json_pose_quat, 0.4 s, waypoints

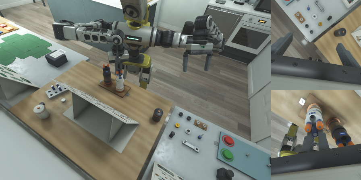R 310 -40 179, 0 0 -100, 46 -89 0, 13. L 337 373 304, 45 16 -88, 34 -94 0, 110. Base. Camera 901 140 704, -65 -7 -75, -19 98 7
{"right": {"position": [0.310, -0.040, 0.179], "rotation": [0.000, -0.972, -0.237, 0.001], "gripper": 0.013}, "left": {"position": [0.337, 0.373, 0.304], "rotation": [0.042, -0.954, -0.170, -0.244], "gripper": 0.110}, "base": [0.000, 0.000, 0.000]}

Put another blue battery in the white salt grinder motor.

{"right": {"position": [0.310, -0.040, 0.175], "rotation": [0.001, -0.972, -0.237, 0.000], "gripper": 0.008}}
